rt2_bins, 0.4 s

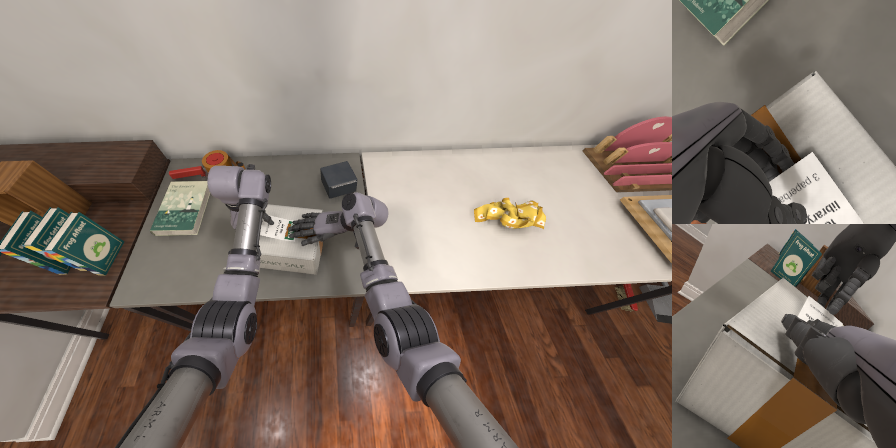R 613 45 85, 3 19 -98, 12 97 19, 31, tips 55 104 74, 31 146 94, 5 156 99, -20 146 97, -44 122 85. L 645 219 147, -2 -59 -81, -14 -80 59, 24, tips 15 -28 124, 23 -70 125, 5 -65 125, -11 -40 64, -27 -38 57. Base. Head 0 58. Camera 229 0 807, 53 0 -85, 0 -100 0

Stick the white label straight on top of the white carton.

0 128 128 128 128 128 128 184 128 128 128 128 127 129 128 127 130 128 128 128 128 128 128 130 140 134 128 128 128 179 128 128 128 128 131 128 128 127 128 128 128 129 128 128 128 128 128 128 128 128
